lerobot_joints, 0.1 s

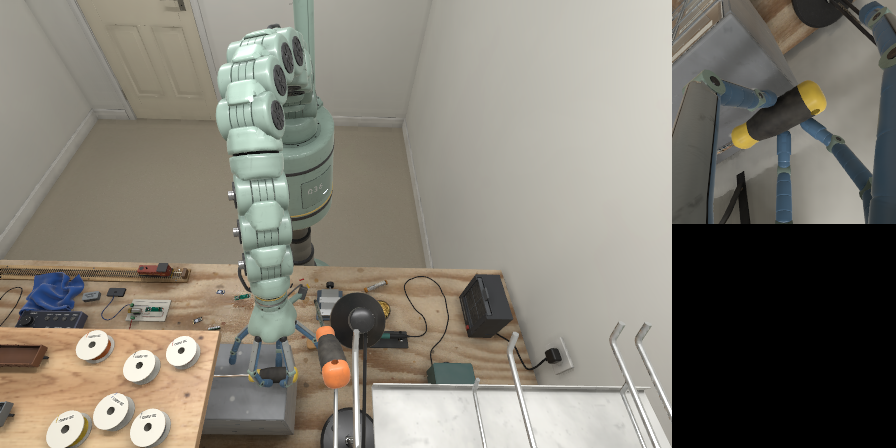R joints 33 16 12 21 -33 7 18, 489 -443 359, 32 -31 -90, 64 -63 44, 32, tips 0 -22 191, 103 -33 189, 14 19 191, -13 18 191, -102 -33 189. Torso joints 475. Camera 689 -498 1137, -41 44 -80, 70 71 3
{"j1.pos": 32.7, "j2.pos": 16.5, "j3.pos": 11.8, "j4.pos": 21.2, "j5.pos": -32.5, "j6.pos": 6.5, "j7.pos": 18.5, "grip.pos": 18, "thumb_x.pos": 0.0, "thumb_y.pos": -21.9, "thumb_z.pos": 190.9, "index_x.pos": 102.8, "index_y.pos": -33.4, "index_z.pos": 188.8, "middle_x.pos": 13.6, "middle_y.pos": 18.7, "middle_z.pos": 190.9, "ring_x.pos": -12.8, "ring_y.pos": 17.6, "ring_z.pos": 190.8, "little_x.pos": -102.0, "little_y.pos": -33.1, "little_z.pos": 188.9, "t1.pos": 475.3}

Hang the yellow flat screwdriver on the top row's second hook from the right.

{"j1.pos": 34.9, "j2.pos": 14.6, "j3.pos": 10.4, "j4.pos": 22.7, "j5.pos": -32.6, "j6.pos": 6.7, "j7.pos": 21.1, "grip.pos": 9, "thumb_x.pos": 0.0, "thumb_y.pos": 0.0, "thumb_z.pos": 182.0, "index_x.pos": 103.4, "index_y.pos": -33.2, "index_z.pos": 189.0, "middle_x.pos": 4.5, "middle_y.pos": 3.6, "middle_z.pos": 184.9, "ring_x.pos": -3.8, "ring_y.pos": 2.6, "ring_z.pos": 184.8, "little_x.pos": -102.1, "little_y.pos": -33.1, "little_z.pos": 188.9, "t1.pos": 475.4}
